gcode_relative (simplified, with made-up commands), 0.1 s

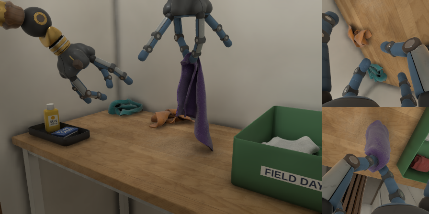R 534 -142 292, 12 0 -99, -51 -86 -6, 4, tips 0 -7 178, 146 0 157, 1 16 180, -146 0 158. L 477 133 175, 58 -33 -74, -81 -24 -53, 36, tips 0 28 179, 101 0 183, 0 -28 179, -98 0 183. Base. Camera -181 -481 339, 83 50 -25, 52 -86 0

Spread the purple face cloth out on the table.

T1 G91 G1 X1.1 Y1.5 Z0.2 A0.4 B0.1 C-1.4 S0.0
T2 G91 G1 X-1.8 Y-5.4 Z-2.2 A-3.0 B-0.6 C2.5 S36.4
T2 M100 (ring) 1.3 0.0 0.0
